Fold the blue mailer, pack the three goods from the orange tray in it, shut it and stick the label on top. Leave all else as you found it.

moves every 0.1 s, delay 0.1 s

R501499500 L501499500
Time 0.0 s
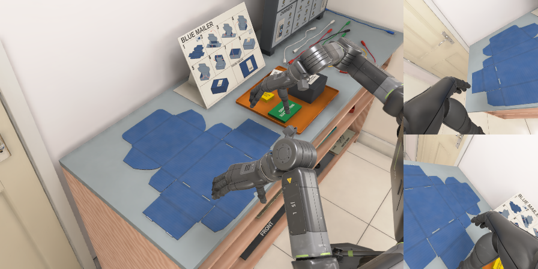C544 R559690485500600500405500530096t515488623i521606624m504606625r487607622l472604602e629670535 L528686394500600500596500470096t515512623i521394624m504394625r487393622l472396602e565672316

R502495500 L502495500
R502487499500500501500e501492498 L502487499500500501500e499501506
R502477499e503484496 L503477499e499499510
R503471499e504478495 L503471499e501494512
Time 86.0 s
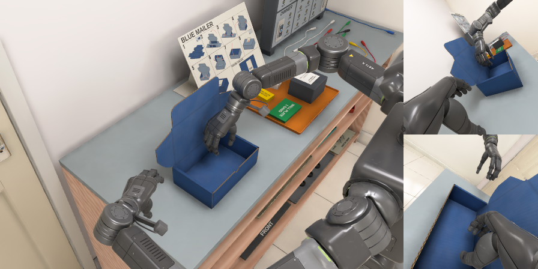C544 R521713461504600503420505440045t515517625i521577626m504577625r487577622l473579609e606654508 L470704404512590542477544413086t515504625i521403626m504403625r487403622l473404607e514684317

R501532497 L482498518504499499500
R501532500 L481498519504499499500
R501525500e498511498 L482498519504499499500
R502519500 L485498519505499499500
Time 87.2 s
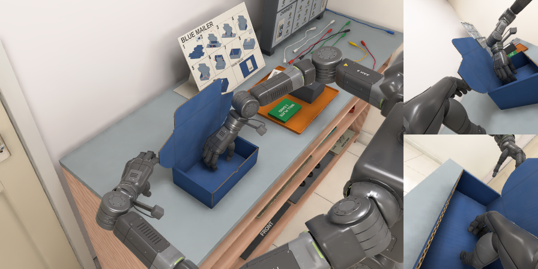C544 R520730460503600502420503440043t515517625i521574625m504576624r487577622l473579609e605663507 L470705420514582556480557420086t515504625i520403626m504403625r487403622l473404607e514691323

Ri500505501 L532499485497489500500i501501500
Ri500506501 L531496491495485501500
Rm499503501 L530495498494483501500
Ri500507502 L528494503494483500500i502500500
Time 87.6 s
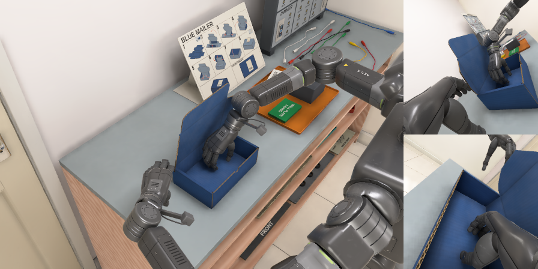C544 R520730460503600502420503440043t515517625i521574625m504576625r487577622l473579609e605663507 L482705414503585552495552415085t515504625i520403625m504403625r487403622l473404607e521682305

L525494507495484500500
Ri500508502m500503502 L523494509496485500500
Ri500508501m500502501 L521495512496486499500i502500500
L519495515496486499500
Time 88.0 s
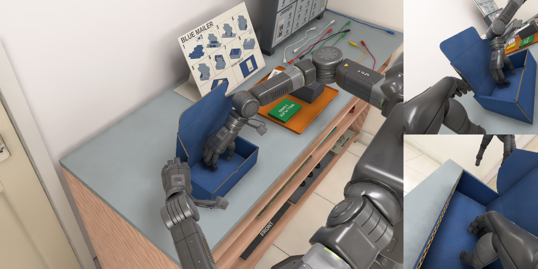C544 R520730460502600502420503440044t515517625i521574626m504577625r487577622l473579609e605663507 L491704416493589546513546412085t515504625i520404625m504403625r487403622l473404607e522674300

Ri501509501 L517495518497485500500i502499500e492510514
Ri501509501 L515494522498483500500i502499500
Ri501510500 L514494526498481500500
L513494528499480500500i502498500
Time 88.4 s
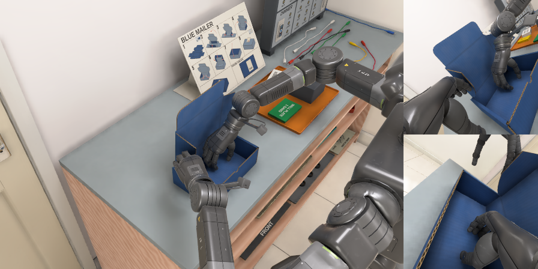C544 R520730460502600502420503440044t515517625i521575626m504578626r487577622l473579609e605663507 L499702423484591539535542416085t515504625i521404626m504403625r487403622l473404607e518682309

Ri500510500m500501501 L510495530500480500500i502498499
L505497533501481501500
Ri500510501 L500498537502481502500i501497499
Rm501500501 L496500539502482503500
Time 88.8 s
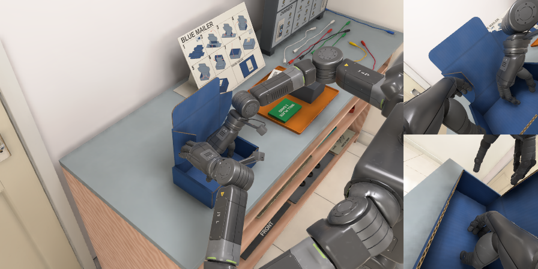C544 R520730460502600502420503440045t515517625i521576625m504578625r487577622l473579609e605663507 L502701435474591534556542429085t515504625i522405625m504403625r487403622l473404607e514697331

L495499534502485503500i500496500
L497499520501491502500
L503498500499499500500
Rm500499501 L514497477497506498500i500497500e497490475
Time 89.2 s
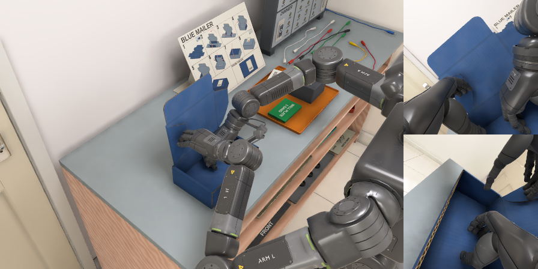C544 R520730460502600502420503440046t515517625i522577625m504578625r487577622l473579609e605663507 L501701445467589531566546440085t515504625i522403625m504403625r487403622l473404607e514702346

L524495460496510497500e498483456
L530494454496512496500i499499500e501479449
L527494461496511496500
Ri499508500 L515497478i499502500
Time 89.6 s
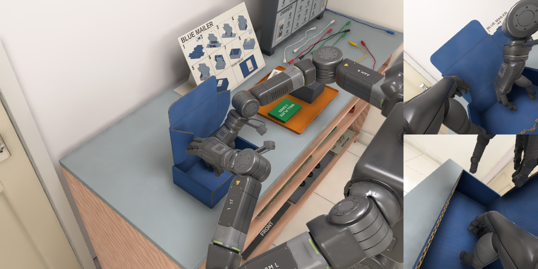C544 R520730460502600502420503440046t515517625i521578626m504577626r487577622l473579609e605663507 L511699430475592531559540429087t515504625i521401625m504403625r487403622l473404607e515694327

Ri499507500m500499500
L500500501i500502500
hold
Ri499504501
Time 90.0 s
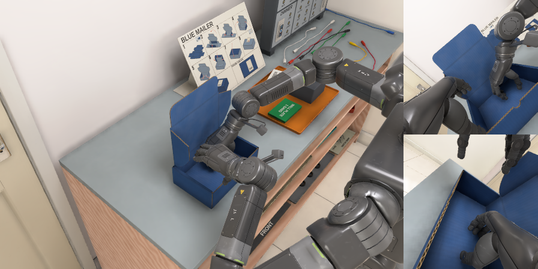C544 R520730460502600502420503440047t515517625i521581625m504577625r487577622l473579609e605663507 L513698427477593530557538427085t515504625i521403626m504403625r487403622l473404607e515693325

Ri500503501
Ri500502501
Ri500501501 L499500501
hold
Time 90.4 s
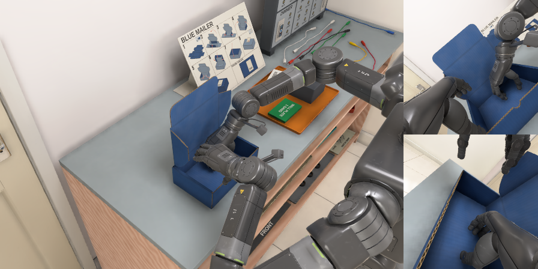C544 R520730460502600502420503440047t515517625i521580626m504576625r487577622l473579609e605663507 L513698426477593530557538427085t515504625i521403626m504403625r487403622l473404607e515693325

Ri499500500 L499500501
Ri500499500
hold
Rt500498500i501500500m500503500r500502500l500502500 L500499500499501500500
R504504502t500493500i500506500m500509500r500507500l500506500 L495499492497505499500
R504497501t500487500i500513500m500516500r500513500l500509500 L489497481495511497500
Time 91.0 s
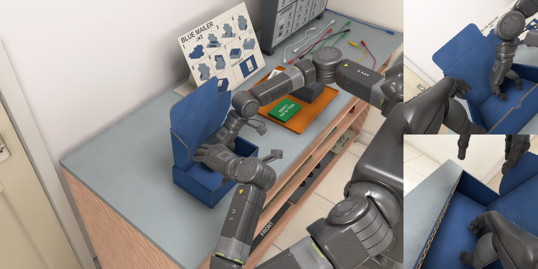C544 R520730460502600501420503440048t515516625i521580625m504577625r487578622l473581609e605663507 L513699426478593529556537426085t515504625i521403626m504403625r487403622l473404607e515692322

R506479498t500484500i500520499m500523499r500516500l500511498 L484496472494515496500
R508458494t500482500i500522498m500525498r500517500l500512496e504472503 L483495470494516496500
R511445492501501500500t500484498i500514498m500516499r500516499l500512495e507465504 L479496470494516497500
R513444494i500504499m500505500r500509499l500509496e509467504 L474497471493516497500
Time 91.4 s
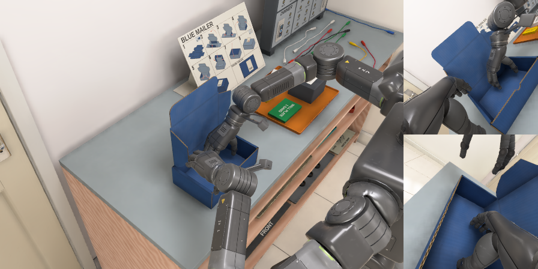C544 R522719458504600503420505440095t515495625i521605624m504605624r487599622l473595607e607654509 L506698415488596525541527413085t515504625i521403626m504403625r487403622l473404607e520675304

R520454504500504500500i500499501m500499501r500504500l499506497e519474509 L467498474494516498500
R528464518500509500500e531476514 L463498478494516498500
R535480531499514500500e542483518 L461499489494516499500
R538492538499516500500 L461501501493516499500
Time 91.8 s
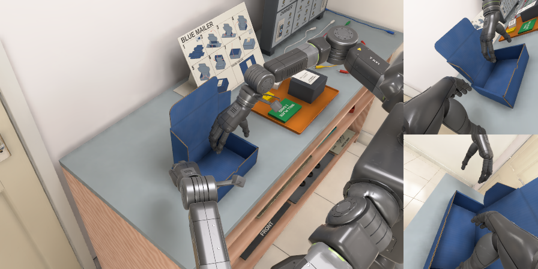C544 R531702462504600503415505448096t515489623i521606624m504606625r487606622l472603603e619644514 L492697404496598518521518404085t515504625i521403626m504403625r487403622l473404607e520671302

R539499541500516500500 L460503512492516499500
R539500541500517500500 L460503517492516499500
R538500541500517500500e551499510 L473502514494511500500
R538499540500517501500e551499507 L490500506
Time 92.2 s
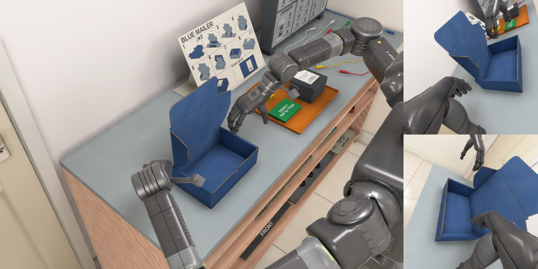C544 R546701479504600501405504470096t515489623i521605624m504606625r487605622l472604603e641644521 L475699409501600509499509400085t515504625i521403626m504403625r487403622l473404607e511679321

R536498538500518501500
R533499536500519500500
R527497535501520500500
R524500534500520500500
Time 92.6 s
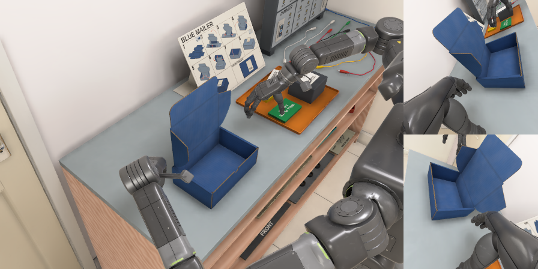C544 R560701495502600501400502496096t515489623i521605624m504606625r487605622l472604603e659645521 L474698409500600507498507400085t515504625i521403626m504403625r487403622l473404607e510679322

R523500533500520501500
R523500532500520501500e528504496
R523499531501519500500e524501495
R524499532501519500500
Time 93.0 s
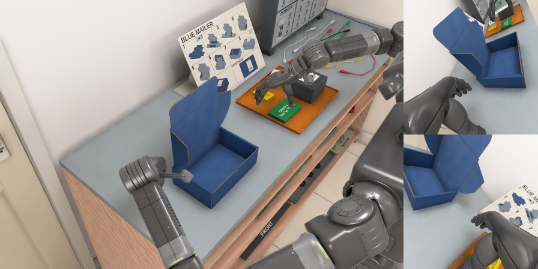C544 R569701508501600500403501525096t515489623i521605624m504606625r487605622l472604603e671647520 L474698409500600507498507400085t515504625i521403626m504403625r487403622l473404607e510679322

R523500532500520501500
R523500532500520501500
R523502532500520500500
R523506531500519500500
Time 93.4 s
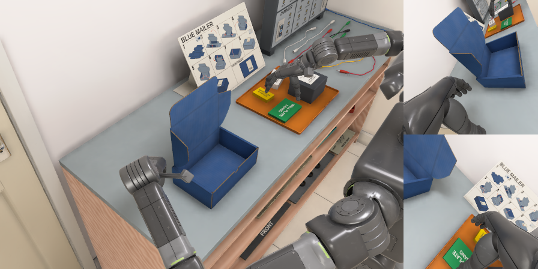C544 R579701522500600500414500551096t515489623i521605624m504606625r487605622l472604603e679650518 L474699409500600507498507400085t515504625i521403626m504403625r487403622l473404607e510679322

R518520524501515500500
R512536515501509500500
R505533506500504500500
R502516502
